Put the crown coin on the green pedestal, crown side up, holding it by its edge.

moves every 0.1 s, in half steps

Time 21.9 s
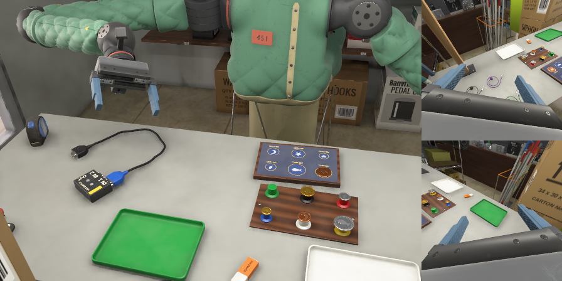C536 R448610432522532408414463466110e352611575 L634600412446539426435537566110e697691497

R500498502500500500460 L500498502
R516500502504500500460
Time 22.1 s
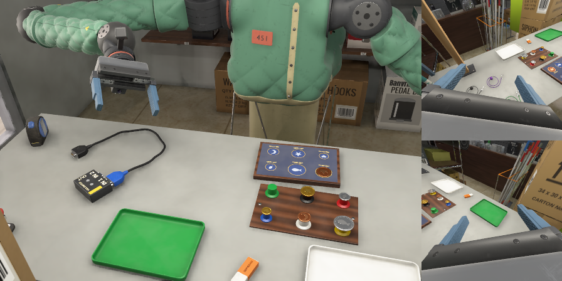C536 R448610432522532408414463466097e352611575 L634600412446539426435537567110e697691497

R538502500512502500460
R566506497520504500465
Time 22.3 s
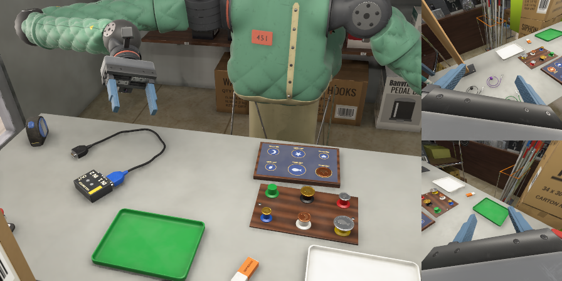C536 R453611432521537410413465465069e352611570 L634600412446539426435537566110e697691497

R588512493526504500500 L502498502
R602514493530504500500
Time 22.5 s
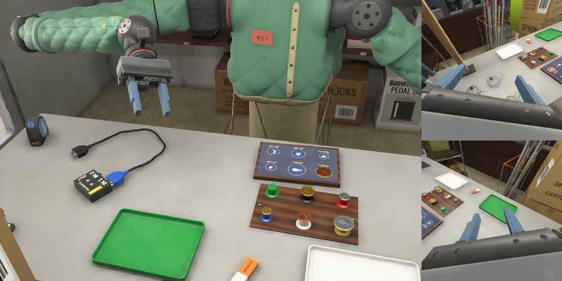C536 R463612431520546414413468463052e354611557 L634600412446540426435537567110e697691497

R604514495532504500500
R606514497534504500500
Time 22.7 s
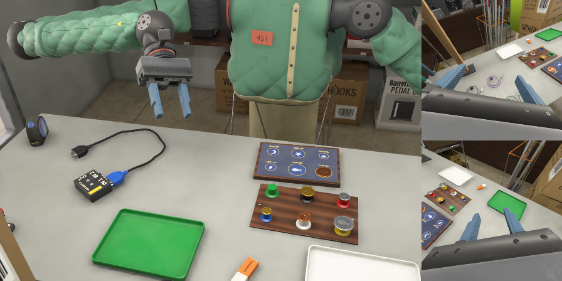C536 R474614430519556419412473461052e357610542 L634600412446540426435537567110e697691497

R604516497534506500500e555474348 L500496504
R602518497532506500500
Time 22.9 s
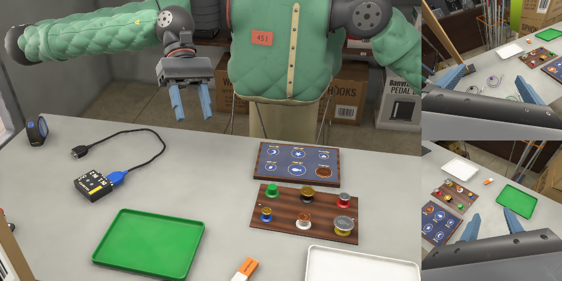C536 R485616430517566426411478460052e363607527 L634600412446540426435537567110e697691497

R604518497532504500500
R602520499532504500500 L498496502
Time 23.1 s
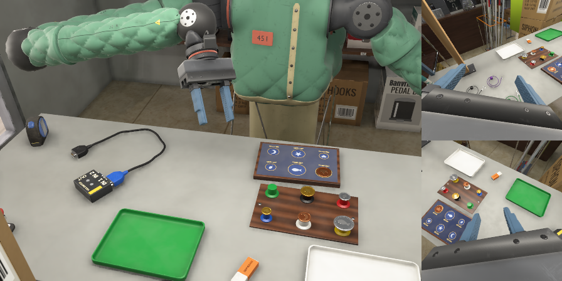C536 R496619429516574434411482459052e370605512 L634600412446540426435537567110e697691497

R600520499532504500500
R600522499532504500500
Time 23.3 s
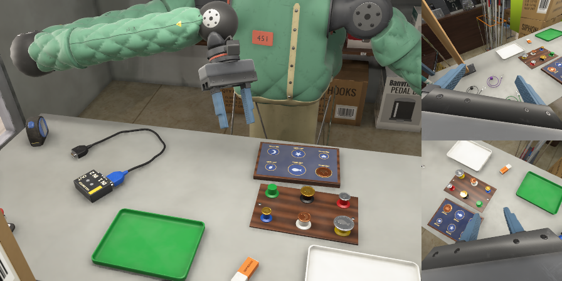C536 R507621429515581443410487458052e379603499 L634600412446539426435537567110e697690497

R600524499532506498500
R598526499532506498500
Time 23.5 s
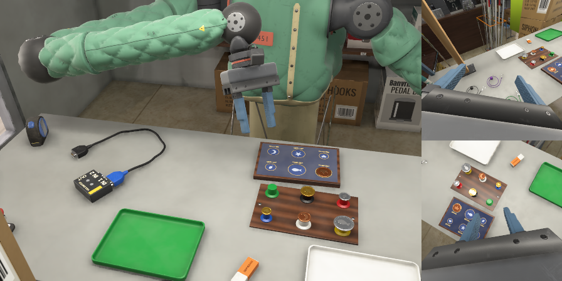C536 R517624428514587453409492459052e389602487 L634600412446539426435537567110e697690497

R598528499532504500500
R598532499526502500500
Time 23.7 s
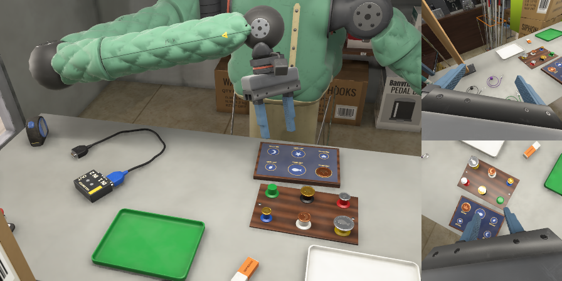C536 R528627428513592463409497460052e398602478 L634600412446539426435537567110e697690497

R596538497520502500500
R590546497510502498500
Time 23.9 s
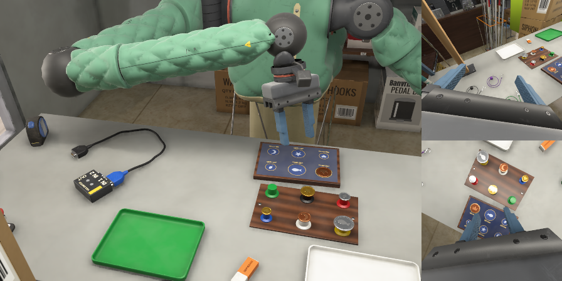C536 R538632427513594469408499460052e408603471 L634600412446539426435537567110e697690497

R588554495
R572560495
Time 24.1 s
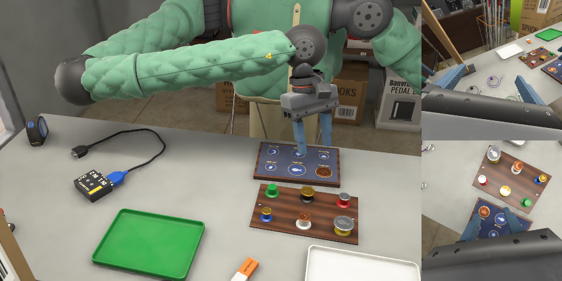C536 R547638426513594469408500460052e416606465 L634600412446539426435537567110e698690497

R552558496500500500500
R532552500
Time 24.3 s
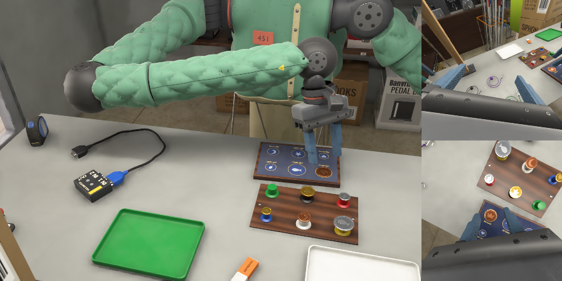C536 R552645426513595470408500461052e421609462 L634600412446539426435537567110e698690497

R516542502
R504526502
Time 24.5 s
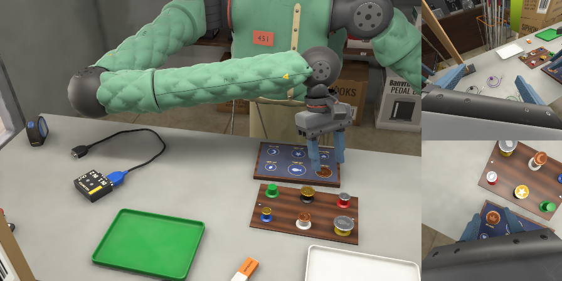C536 R553649426513594470408500461052e423612461 L634600412446539426435537567110e698690497

hold
hold
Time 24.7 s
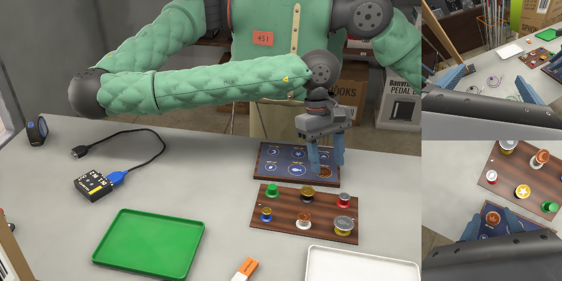C536 R553650426513594470408500461052e423613461 L634600412446539426435537567110e698690497

hold
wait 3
R496494504
